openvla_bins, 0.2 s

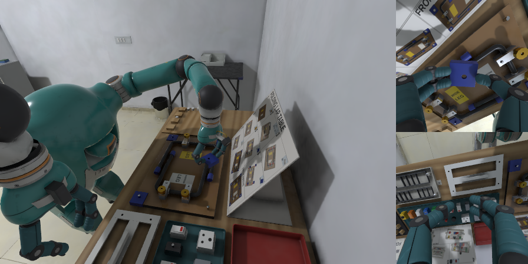R -217 176 339, 4 84 55, 30 -53 79, 28, tips 0 -23 146, 12 22 146, -12 22 147. L 43 95 693, 3 83 56, -80 35 -48, 40, tips 0 31 130, 12 -26 131, -12 -26 131. Base. Camera 563, -4 -83 -55

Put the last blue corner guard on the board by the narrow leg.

128 128 128 128 128 128 57 128 128 128 128 128 128 128 128 128 124 148 97 129 172 157 51 128 128 128 128 128 128 128 128 128 128 128 128
